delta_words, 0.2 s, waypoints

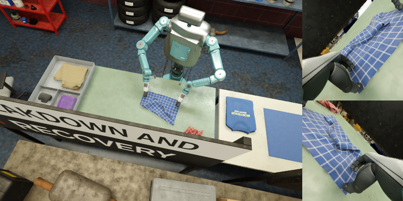R 26 1564 903, 0 100 -3, -14 -3 -99, 49, tips 15 15 124, 21 79 125, 4 79 125. L 351 1564 799, -2 100 -3, 50 3 87, 49, tips 15 -14 124, 21 -79 125, 4 -79 126. Base. Camera 1585, 4 89 46, 100 -5 0

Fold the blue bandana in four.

R left 1 down 9 tipaway 0 open 1t500500500i500500500m500499500 L down 8 open 1t500500500i500500500m500501500 B500500500
